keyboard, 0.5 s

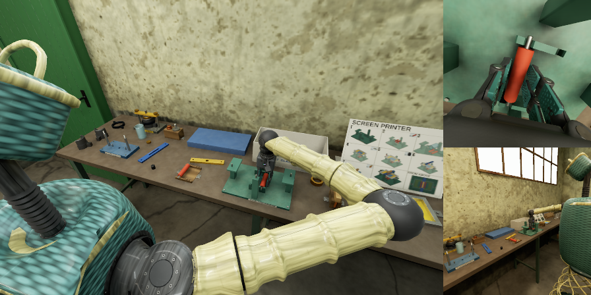R 179 720 739, -1 100 -1, -92 0 38, 31. Base. Camera 762, -2 57 82, 100 4 0

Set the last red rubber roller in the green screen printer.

> a1 r64
